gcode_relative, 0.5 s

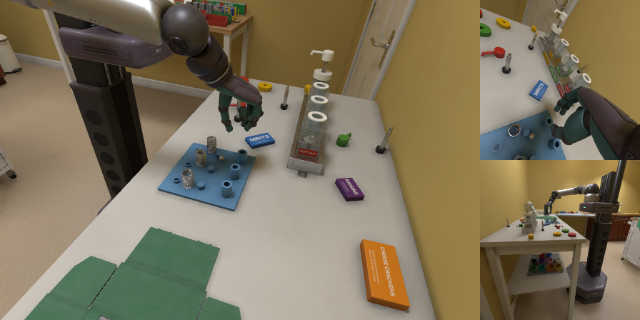R 451 -209 974, 0 0 -100, 76 65 0, 25, tips 15 27 124, 24 67 125, 7 67 125, -10 40 66, -21 39 60. Base. Camera 582 -708 1289, -18 76 -63, 96 28 7

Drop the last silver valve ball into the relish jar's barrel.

G91 G1 X-16.5 Y-7.1 Z-31.1 A0.0 B0.1 C7.0 S25.0
